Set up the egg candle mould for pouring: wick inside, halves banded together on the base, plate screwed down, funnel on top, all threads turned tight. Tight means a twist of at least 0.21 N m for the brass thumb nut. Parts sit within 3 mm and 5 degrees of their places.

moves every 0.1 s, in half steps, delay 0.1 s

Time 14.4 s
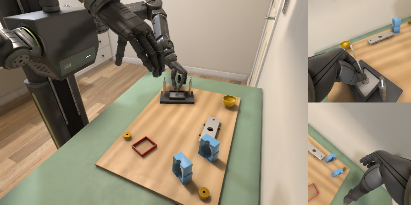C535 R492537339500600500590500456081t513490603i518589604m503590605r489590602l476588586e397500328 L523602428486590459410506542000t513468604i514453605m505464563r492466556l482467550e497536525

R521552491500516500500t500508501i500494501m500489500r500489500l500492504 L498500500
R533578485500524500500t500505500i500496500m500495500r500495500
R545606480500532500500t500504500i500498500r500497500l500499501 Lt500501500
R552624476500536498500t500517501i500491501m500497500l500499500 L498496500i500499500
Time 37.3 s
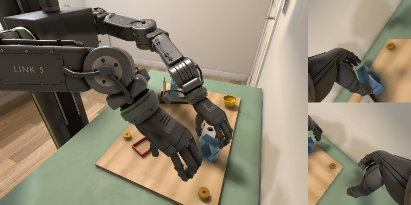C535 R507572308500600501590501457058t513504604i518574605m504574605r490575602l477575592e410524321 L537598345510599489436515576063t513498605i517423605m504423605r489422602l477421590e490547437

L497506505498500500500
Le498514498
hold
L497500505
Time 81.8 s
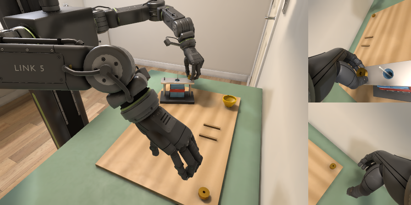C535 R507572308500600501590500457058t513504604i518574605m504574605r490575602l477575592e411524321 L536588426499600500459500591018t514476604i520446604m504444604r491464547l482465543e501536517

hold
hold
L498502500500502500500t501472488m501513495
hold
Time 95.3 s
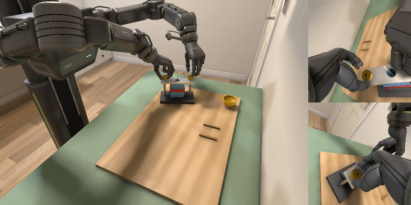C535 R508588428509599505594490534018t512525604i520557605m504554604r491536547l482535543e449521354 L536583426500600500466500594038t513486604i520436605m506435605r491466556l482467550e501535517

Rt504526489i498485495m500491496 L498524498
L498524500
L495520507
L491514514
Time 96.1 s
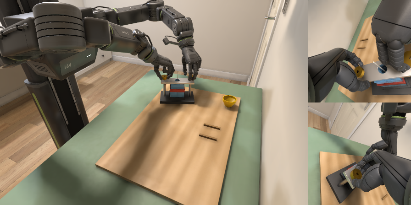C535 R508589428509599505594490534018t512525604i520557605m504554604r491536547l482535543e449522354 L533588428500600500466501594039t513486604i520436605m505432606r491466556l482467550e500537520

L472500533m500505499
L490500541m499507499
L513500542m499507499
L531498538m498506499
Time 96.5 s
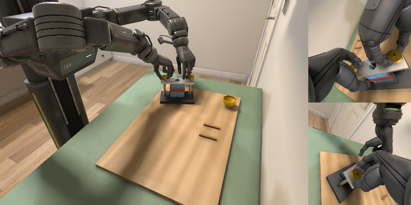C535 R508589428509599505594490534018t512525604i520557605m504554604r491536547l482535543e449522354 L528588433500600499467501594038t513486604i520436605m506434605r491466556l482467550e498537524

L547500529502498500500m498505499e497496505
Rt504526488i497483494 L555502517
L551504497m499498501
L543502482m499497501
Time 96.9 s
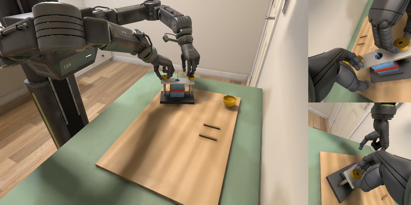C535 R508589428509599505594490534018t512525603i520557605m504554604r491536547l482535543e449522354 L535588437500600500467500594034t513486604i520439605m505439604r491466556l482467550e497537527

Rt504528488m500489496 L528502467i500494501m500497501
Rt505530487i498482494 L509502457i500491501
Rt505531486 L486502454i501489501m501498500
Rt505531486i498483494 L466500456i502487501
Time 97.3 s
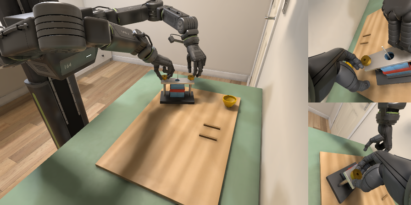C535 R508589428509599505594490534018t511525604i519556605m504553604r491536547l482535543e449522354 L540588433500600500466500594034t513486604i518442604m505436605r491466556l482467550e499537522

Rt505530486i498484494 L448498466i502488501
Rt505529487m501492497 L441498482i503496500
Rt505528488 L447498503i501502500
Ri498484495 L457500518i500505500
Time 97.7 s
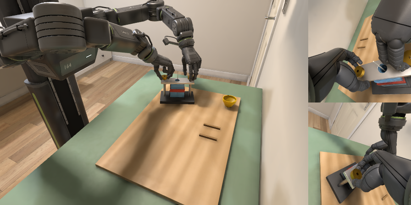C535 R508589428509599505594490534018t512525603i519557605m505554604r491536547l482535543e449522354 L533588428501600500466500594043t513486604i520429606m505431606r491466556l482467550e500537520

L472500533i500506500m500505500
Rt504527489 L490500541m500507499
L511500543i500502500m499508499e485500526
L531500538m499508499e491498514
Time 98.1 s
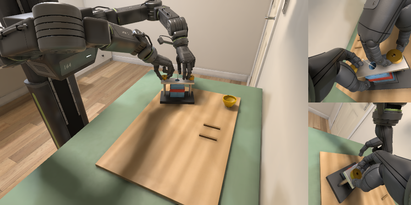C535 R508589428509599505594490534018t512525603i519557605m506554605r491536547l482535543e449522354 L528588432501600500466500594040t513486604i520435606m507432606r491466556l482467550e498537524

L547500529m498507499
Rt504525489 L557502516
L553502499m498498501
L545502482m498497501
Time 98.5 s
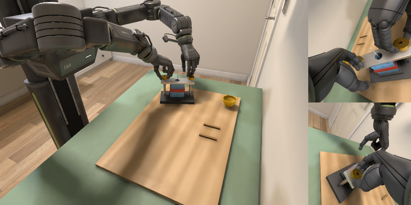C535 R508589428509599505594490534018t512525604i519557605m506555605r491536547l482535543e449522354 L535588437501600500467500594034t513486604i520439605m506440604r491466556l482467550e497537526

L528502467i500494500m500496500
L510502459m501497500
L486502456i501489501m501498500
Rt504527489i499485495 L466500456500500500500i502486501
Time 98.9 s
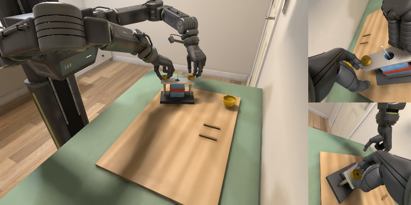C535 R508589428509599505594490534018t512524604i519556605m506554604r491536547l482535543e449522354 L540588433500600500466500594033t513486604i518444604m505436605r491466556l482467550e499537522

Rt504528488m499492497 L448500466i502486501
L439498481i503493500
L447498503i501501500
L457500518i501505501e487494525
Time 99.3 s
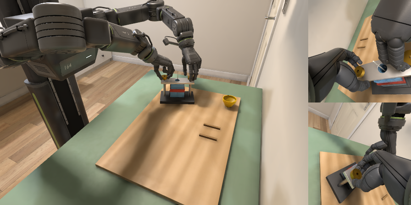C535 R508589428509599505594490534018t512525603i520557605m505554604r491536547l482535543e449522354 L533588428501600500466500594043t513486604i520429605m505432606r491466556l482467550e500537520

L472500533i500506500
L490500541m500507499
L511500543m500508499
Ri498483494m500491496 L531500540i500501500m499508499
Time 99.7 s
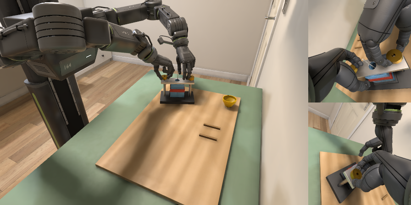C535 R508589428509599505594490534018t512525603i520557605m505554604r491536547l482535543e449522354 L528588432500600500466500594040t513486604i520435605m507432606r491466556l482467550e498536524

L547500529m498507499
L557502516m498502500
L553504497m498498500
L543502481m499497501
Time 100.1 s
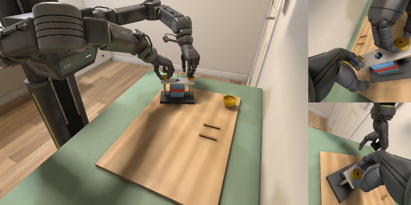C535 R508589428509599505594490534018t511525603i521556605m505554604r491536547l482535543e449522354 L535588437500600500466500594034t513486604i520439605m505440604r491466556l482467550e497537526

Rt506528488i497483494m500490497 L528502467i500494501m500496501
L510502459i500491501
L486502456i501489501
L470500457i502486502m500499500e513490473
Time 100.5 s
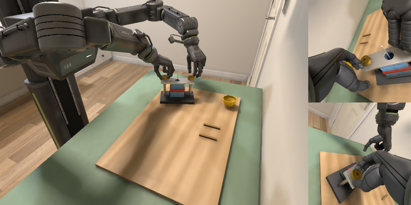C535 R508589428509599505594490534018t511525603i520556605m505554604r491536547l482535543e449522354 L540589433500600500466500594034t513486604i518443604m505436605r491466556l482467550e499537522

Rt506527489i497485495m499492497 L467498462i502487501
L478498472
L495498485i501502500
Rt505525490i498485495m500492497 L500500492i501505500
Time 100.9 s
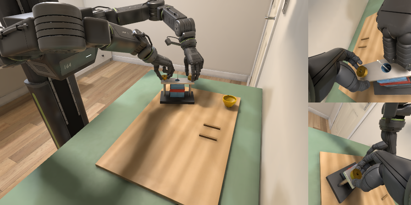C535 R508589428509599505594490534018t512525604i520557605m505554605r491536547l482535543e449522354 L536589427500600500466500594041t513486604i519429605m505436605r491466556l482467550e501536518

Li500506500
hold
Rt505524490
hold
L498500502
R498506500t505526490i498484495 L496500509
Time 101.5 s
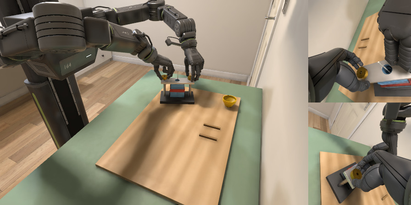C535 R508589428509599505594490534018t512525604i520557605m505554605r491536547l482535543e449522354 L536589427500600500466500594038t513486604i520435605m505436605r491466556l482467550e501536517

L486500511
L471498506
L459498507
L455500512
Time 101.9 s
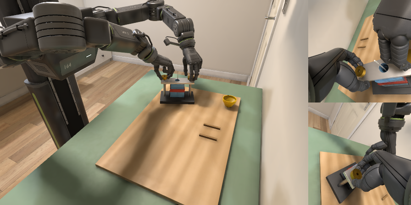C535 R508589428509599505594490534018t512525604i520557605m505554604r491536547l482535543e449522354 L534589428501600500466500594039t513486604i520435605m505433606r491466556l482467550e501536519

L462500523m501504499
L476500532m501506499
Rt505524490i498485495 L494500538m500508498
L513500540m499509498
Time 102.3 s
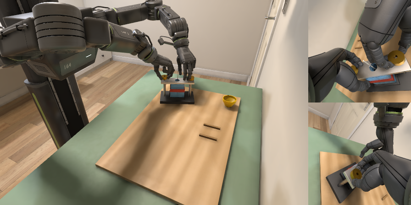C535 R508589428509599505594490534018t512525604i520557605m505554605r491536547l482535543e449522354 L528589431501600500466500594040t513486604i520435605m506431606r491466556l482467550e499536523

L528500537
L543500530m498506499
Rt504526489i498483494m500491497 L551504518
R498506500 L549504502m499498501
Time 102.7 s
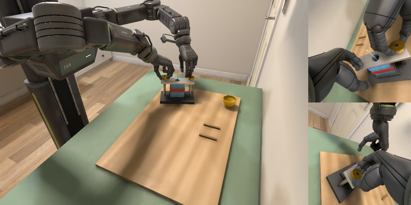C535 R508589428509599505594490534018t512525604i519557605m505554605r491536547l482535543e449522354 L533588437500600500466500594035t513486604i520436605m506441603r491466556l482467550e496537527

L542502487m499497501e518492468
L531500473i500495500m500496501e519492465
L515500464
L497500458i501492501
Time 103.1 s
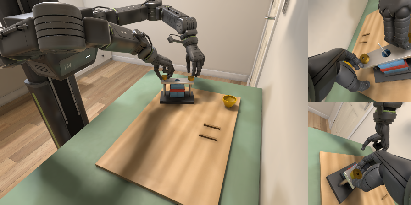C535 R508589428509599505594490534018t512525604i519557605m505554605r491536547l482535543e449522354 L539589435500600500466500594034t513486604i519441604m505437605r491466556l482467550e498537523

L487500460i502490501m500499500
L491500467i502490501
L488500474i503493500
L483498479i502498500
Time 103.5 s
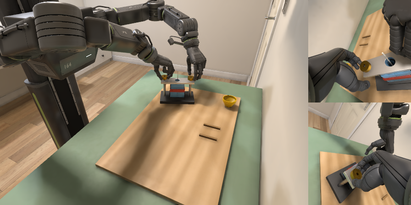C535 R508589428509599505594490534018t512525604i520557605m505554605r491536547l482535543e449521354 L539589429500600500466500594040t513486604i520431605m505436605r491466556l482467550e501536519

R498504500 L482498483497500513500i500503500
R498500500 L489500488488500537500i499505500
R498498500 L499500494484500549500
L503498495486500538500
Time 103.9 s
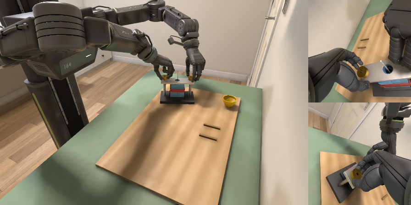C535 R508588428509599505594490534018t512525604i520557605m505554605r491536547l482535543e449521354 L536589427489599497466499594039t513486604i520434605m505436605r491467556l482467550e502537517

hold
L498498498
hold
hold
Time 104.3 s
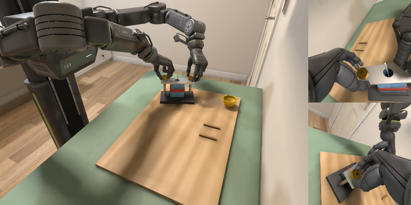C535 R508588428509599505594490534018t512525604i520557605m505554605r491536547l482535543e449521354 L537589426477597492466499594038t513486604i520435605m505436605r491466556l482467550e502540516

Rt504520493i498488497m500494498 Lt500498500i500503500m500502500
Rt501507498i499496499m500498499 Lt500492500i500508500m500508500
Rt500499500i500501500m500501500 Lt500489500i500512500m500511500
Rt500499500m500501500 Lt500497500i500503500m500502500
Rt500499500i500502500m500502500 Lt500491498i499504499m500503499r500500499l500500499
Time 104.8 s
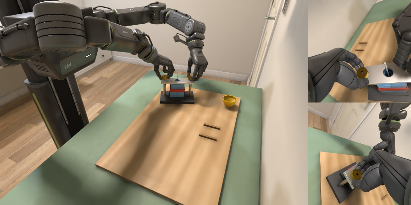C535 R508588428509599505594490534021t512523604i519558605m505555605r491536547l482535543e449521354 L537589426477597492466500594023t513479604i520443606m505443605r491467556l482467550e502540516

Rt500498500i500502500m500502500 Lt502477491i498511496m500510495r500500497l501500498
Rt500494500i500506500m500506500r500499501l500500501 Lt504468486i498516494m499515493
Rt501490500i500507500m500508500r500500503 Lt503476491i499513496m499512496l501500498
Rt501493500i500504500r500499504l500499503 Lt502475490i498515495m500513495r500500498l501500498
Rr500497504l501497504 Lt503473489i498516495m500513495r500500498
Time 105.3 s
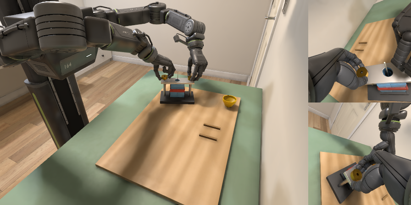C535 R508588428509599505594490534032t512517604i519564605m505561605r491536548l482535543e449521354 L537589426477597492466500594019t513476603i520444605m504444604r491467553l482467548e502540516

R498500498498500502500r500498504l501498505 Lt503470487i497517494m500515494r500500498l500500498
R498496500494500510500r500499504 L498500498r500500498l500500498
R499494504490500519500 L498504498t503469486i497517494m500515494r500500498
R494494501491500516500l500500501
